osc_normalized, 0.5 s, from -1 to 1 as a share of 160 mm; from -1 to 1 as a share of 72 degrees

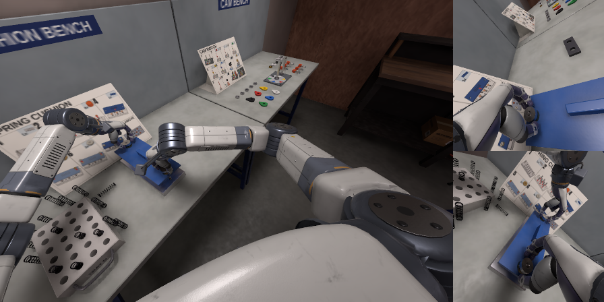R 510 49 110, 0 -1 -100, 82 57 0, 37, tips 15 20 124, 24 73 125, 6 73 125, -10 40 62, -22 40 55. L 716 176 111, 0 1 -100, -81 58 1, 34, tips 16 -23 123, 24 -71 125, 6 -73 125, -9 -40 59, -21 -40 53. Base. Camera 120 -32 586, 59 -27 -76, -41 -91 0

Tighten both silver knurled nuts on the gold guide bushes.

[0.001, 0.001, 0.004, 0.003, 0.002, 0.701, 0.43, -0.001, 0.031, 0.000, 0.000, -0.032, 0.000, 0.000, -0.032, 0.000, 0.004, 0.000, 0.017, 0.004, -0.007, 0.026, -0.002, -0.002, 0.002, 0.001, 0.001, 0.706, 0.44, -0.009, -0.022, 0.002, 0.000, 0.019, 0.001, 0.006, 0.029, -0.001, -0.005, -0.001, 0.045, -0.005, 0.002, 0.048, 0.000, 0.000, 0.000]
